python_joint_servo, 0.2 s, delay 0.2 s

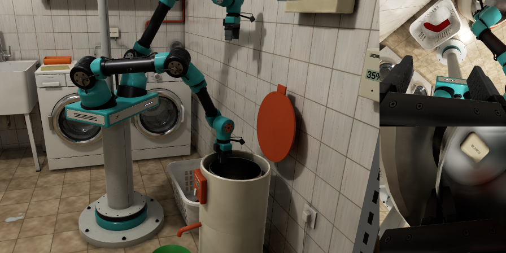R joints -16 82 82 -43 28 7, 668 22 580, 1 1 -100, 76 -65 0, 6. L joints -13 21 90 -20 75 19, 595 267 1173, 0 0 -100, 0 -100 0, 94. Camera 1198 -1411 1302, -42 84 -34, 89 45 1
right.servo_j([-0.282, 1.428, 1.429, -0.754, 0.496, 0.123])
right.gripper.move(0.006)
left.servo_j([-0.229, 0.366, 1.569, -0.353, 1.305, 0.340])
left.gripper.move(0.094)

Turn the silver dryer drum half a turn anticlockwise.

right.servo_j([-0.239, 1.380, 1.556, -0.882, 0.442, -0.111])
right.gripper.move(0.004)
